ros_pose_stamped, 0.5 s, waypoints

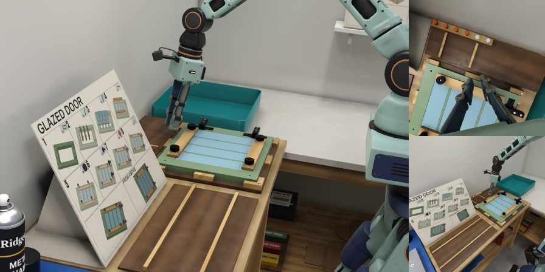R 612 -73 922, 14 9 -99, 56 -83 0, 21. Base. Camera 198 1592 1534, 18 -92 -35, -97 -22 9
pose: {position: {x: 0.6121, y: -0.0732, z: 0.9219}, orientation: {x: -0.953, y: -0.292, z: -0.080, w: 0.024}}
gripper: {position: 0.0210}
base: {forward: 0.0000, left: 0.0000, turn_left: 0.000}

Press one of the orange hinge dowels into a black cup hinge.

pose: {position: {x: 0.7292, y: 0.0008, z: 0.9177}, orientation: {x: -0.990, y: -0.026, z: -0.135, w: 0.002}}
